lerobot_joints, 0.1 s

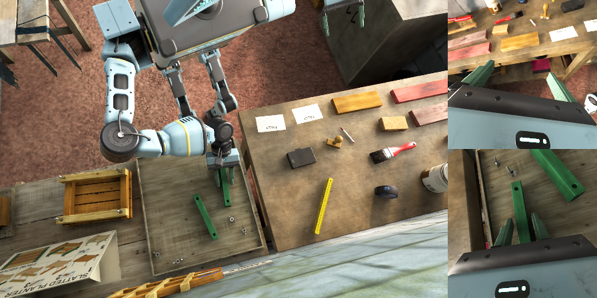R joints 125 26 -113 114 -139 85 116, 564 -132 25, 66 -20 -73, -30 -96 0, 38. L joints -6 29 91 137 98 -88 133, 255 520 183, 81 -11 -58, -39 -84 -39, 110. Torso joints 313. Base. Camera 730 -250 964, -28 17 -94, 44 90 3
{"right_j1.pos": 125.4, "right_j2.pos": 26.3, "right_j3.pos": -113.1, "right_j4.pos": 113.8, "right_j5.pos": -139.0, "right_j6.pos": 85.0, "right_j7.pos": 115.6, "right_grip.pos": 35, "left_j1.pos": -6.1, "left_j2.pos": 29.0, "left_j3.pos": 90.7, "left_j4.pos": 137.0, "left_j5.pos": 97.5, "left_j6.pos": -88.2, "left_j7.pos": 133.0, "left_grip.pos": 100, "t1.pos": 312.6, "forward.pos": 0.0, "left.pos": 0.0, "turn_left.pos": 0.0}

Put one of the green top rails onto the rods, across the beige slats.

{"right_j1.pos": 125.3, "right_j2.pos": 26.3, "right_j3.pos": -113.1, "right_j4.pos": 113.8, "right_j5.pos": -139.4, "right_j6.pos": 85.2, "right_j7.pos": 116.3, "right_grip.pos": 0, "left_j1.pos": -6.1, "left_j2.pos": 29.0, "left_j3.pos": 90.7, "left_j4.pos": 137.0, "left_j5.pos": 97.5, "left_j6.pos": -88.2, "left_j7.pos": 133.1, "left_grip.pos": 100, "t1.pos": 312.6, "forward.pos": -0.2, "left.pos": -0.1, "turn_left.pos": 0.0}
